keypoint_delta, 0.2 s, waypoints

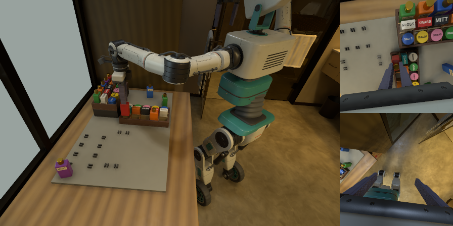R 351 222 1226, 0 100 0, 84 0 55, 128. L -197 512 752, 0 100 1, 4 -1 100, 19. Base. Camera 664, 4 61 79, 100 -6 0

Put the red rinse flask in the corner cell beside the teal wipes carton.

R500500500 L500501500499501496499501505 B500500500
